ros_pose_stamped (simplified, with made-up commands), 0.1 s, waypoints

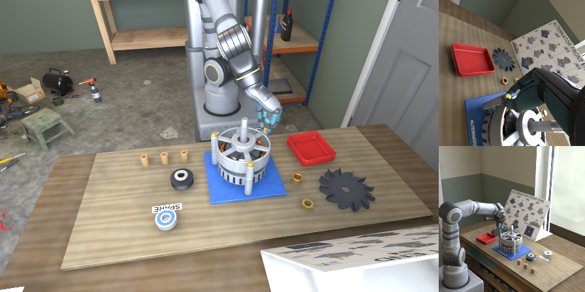R 418 59 129, -2 -1 -100, 78 62 -2, 1, tips 13 29 104, 13 50 105, 6 37 54. Base. Camera 913 -127 527, -74 10 -67, 14 99 -1
pose: {position: {x: 0.4184, y: 0.0594, z: 0.1294}, orientation: {x: -0.436, y: -0.900, z: 0.009, w: 0.007}}
gripper: {position: 0.0013}
thumb: {thumb_x: 0.0132, thumb_y: 0.0294, thumb_z: 0.1041}
index: {index_x: 0.0131, index_y: 0.0501, index_z: 0.1054}
middle: {middle_x: 0.0055, middle_y: 0.0366, middle_z: 0.0543}
base: {forward: 0.0000, left: 0.0000, turn_left: 0.000}

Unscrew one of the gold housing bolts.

pose: {position: {x: 0.4195, y: 0.0601, z: 0.1301}, orientation: {x: 0.013, y: -1.000, z: 0.001, w: 0.003}}
gripper: {position: 0.0000}
thumb: {thumb_x: 0.0137, thumb_y: 0.0412, thumb_z: 0.0999}
index: {index_x: 0.0145, index_y: 0.0393, index_z: 0.1009}
middle: {middle_x: 0.0055, middle_y: 0.0376, middle_z: 0.0525}
base: {forward: 0.0004, left: -0.0002, turn_left: 0.000}
